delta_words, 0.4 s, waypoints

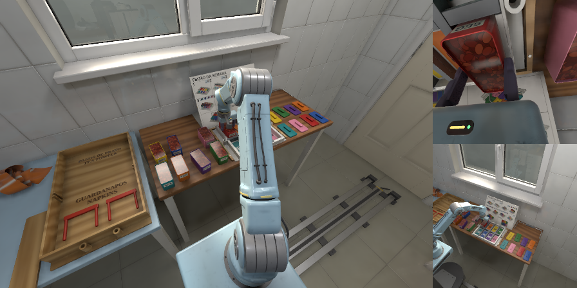R 37 600 698, -1 100 -1, -89 -2 -46, 60. Base. Camera 661, 0 72 69, 100 0 0

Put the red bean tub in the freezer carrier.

R left 14 up 29 near 19 tipaway 1 B500500500
